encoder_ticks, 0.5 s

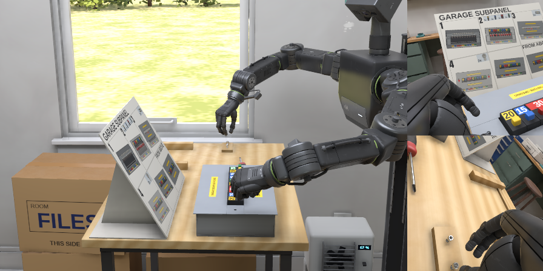R joints 98 75 -108 116 80 -42 12, 488 -271 61, 0 0 -100, 84 54 0, 18, tips 13 24 104, 20 55 105, 5 55 105, -8 34 56, -18 33 50. L joints 66 60 -53 42 126 -72 -33, 588 467 117, 2 -60 -80, -96 21 -17, 15, tips 12 -20 104, 13 -58 105, 5 -37 62, -8 -34 56, -18 -33 50. Torso joints 649. Base. Camera 861 1698 619, -14 -95 -27, -99 15 -1
3158,2903,815,3367,2955,1565,2181,18,13,24,104,20,55,105,5,55,105,-8,34,56,-18,33,50,2799,2736,1447,2530,3477,1224,1670,15,12,-20,104,13,-58,105,5,-37,62,-8,-34,56,-18,-33,50,649,0,0,2048

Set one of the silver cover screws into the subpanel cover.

3108,2887,799,3347,2908,1618,2199,18,13,24,104,20,55,105,5,55,105,-9,34,55,-18,32,51,2799,2737,1447,2531,3478,1225,1670,15,12,-20,105,13,-58,105,5,-37,62,-8,-34,56,-17,-33,50,649,0,0,2048
